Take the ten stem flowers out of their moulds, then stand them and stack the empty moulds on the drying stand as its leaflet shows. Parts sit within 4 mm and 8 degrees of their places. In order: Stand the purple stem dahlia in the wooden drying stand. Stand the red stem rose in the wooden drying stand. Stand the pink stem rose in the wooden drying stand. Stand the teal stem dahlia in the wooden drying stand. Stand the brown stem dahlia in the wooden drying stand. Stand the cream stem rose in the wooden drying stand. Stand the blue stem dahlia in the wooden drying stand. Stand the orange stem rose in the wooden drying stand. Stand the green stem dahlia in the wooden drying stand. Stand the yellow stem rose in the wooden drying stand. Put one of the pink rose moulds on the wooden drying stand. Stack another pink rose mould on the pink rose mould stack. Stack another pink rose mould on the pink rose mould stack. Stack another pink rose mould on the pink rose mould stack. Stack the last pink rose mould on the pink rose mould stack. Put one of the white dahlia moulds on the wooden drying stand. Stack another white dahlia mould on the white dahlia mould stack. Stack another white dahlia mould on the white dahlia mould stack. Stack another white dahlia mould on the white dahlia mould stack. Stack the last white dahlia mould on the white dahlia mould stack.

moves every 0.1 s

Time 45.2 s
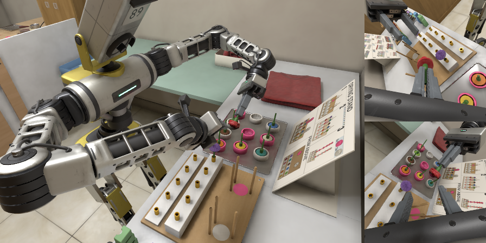C536 R522612389549556567573431504054e435574313 L541614411451556433481569570005e536583512

R499484488515500490500 L485482473485500510500
R498484487515500490500 L484482473485500510500
R498484487516499490500 L485481473484500510500
R498484487516499489500 L486481474484500510500
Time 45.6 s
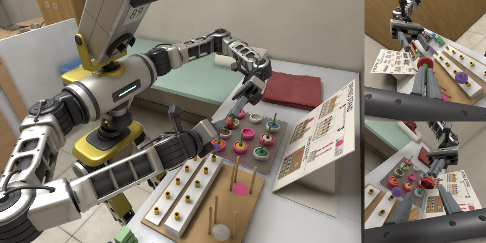C536 R521605384555530578561422487054e426591309 L534606399444530423469579553005e538586508

R498484487515500490500 L486482475485500510500
R498484488514500491500 L486483476486500510500
R499487490511500492500 L489486481488500508500e506507489
R499491493508500494500 L493490486491500506500
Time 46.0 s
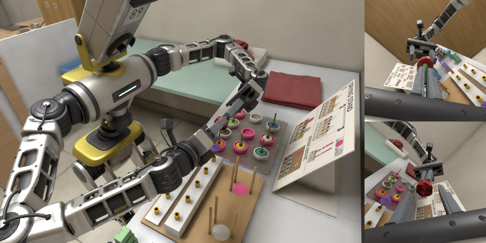C536 R520599378558506581549418471054e421605309 L528599389441506419457582537005e541590503

R499495496505500496500 L496494492495499503500
R500498498
R500499500501500500500 L500499500
hold
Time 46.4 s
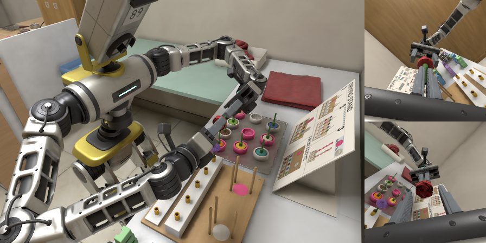C536 R520597377558500581546417467054e420609310 L527597387442500419454583533005e542591502

hold
R503501504 L497500496
R505501508 L495500493500501500500
R505500508 L495500493
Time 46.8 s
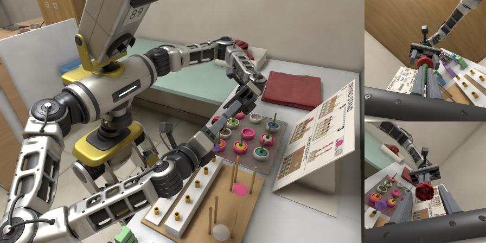C536 R521597379558500581546418467054e422609310 L526597385441500419455583533005e543591500

R504500506 L496500494
hold
R501500501
hold
